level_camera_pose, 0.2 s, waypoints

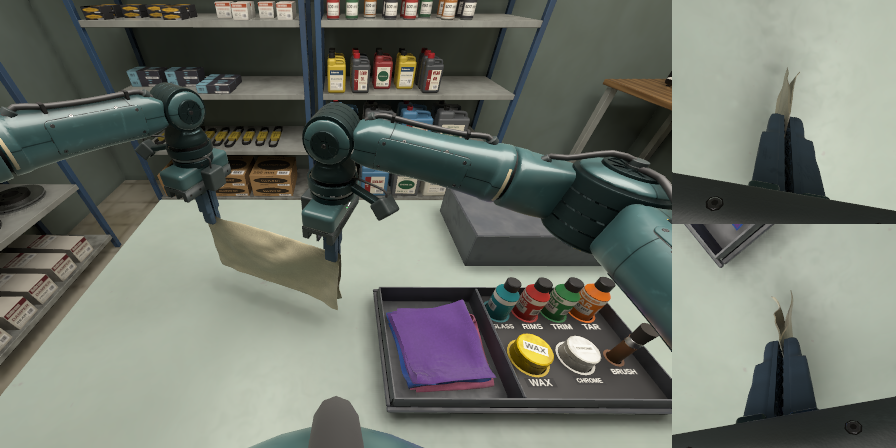R -5 351 345, -1 100 1, -38 1 -92, 3. L -245 352 446, -2 100 -1, 39 2 92, 2. Base. Head 0 40. Camera 546, 0 64 77, 100 0 0
R499588336499600501462501408003 L439588361498600499539502592002 B500500500 E500500

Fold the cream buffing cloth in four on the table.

R497588332499600500454499411003 L439588362498600499546502589003
